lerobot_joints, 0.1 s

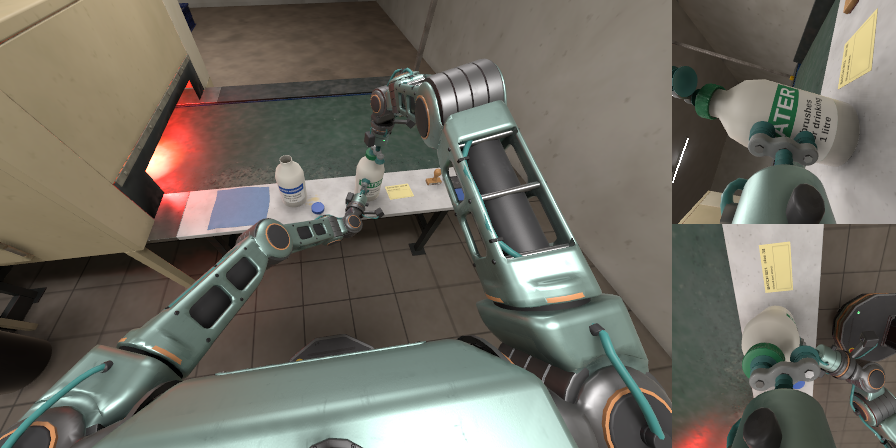R joints 114 -6 -14 55 -26 -56 -80, 706 -226 210, 1 -1 -100, -98 -21 -1, 0. L joints 69 -19 37 40 -29 46 25, 686 -196 92, 88 -47 0, 0 -2 -100, 0. Torso joints 687. Camera 119 -8 716, 55 -7 -83, -13 -99 0
{"right_j1.pos": 113.7, "right_j2.pos": -5.6, "right_j3.pos": -13.9, "right_j4.pos": 55.0, "right_j5.pos": -26.3, "right_j6.pos": -56.1, "right_j7.pos": -80.4, "right_grip.pos": 0, "left_j1.pos": 68.8, "left_j2.pos": -18.9, "left_j3.pos": 37.2, "left_j4.pos": 40.3, "left_j5.pos": -28.7, "left_j6.pos": 45.6, "left_j7.pos": 25.4, "left_grip.pos": 0, "t1.pos": 687.2}

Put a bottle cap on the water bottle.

{"right_j1.pos": 113.5, "right_j2.pos": -5.5, "right_j3.pos": -9.9, "right_j4.pos": 54.3, "right_j5.pos": -19.4, "right_j6.pos": -59.1, "right_j7.pos": -68.6, "right_grip.pos": 0, "left_j1.pos": 68.7, "left_j2.pos": -19.0, "left_j3.pos": 37.4, "left_j4.pos": 40.0, "left_j5.pos": -28.1, "left_j6.pos": 45.2, "left_j7.pos": 25.6, "left_grip.pos": 0, "t1.pos": 687.0}
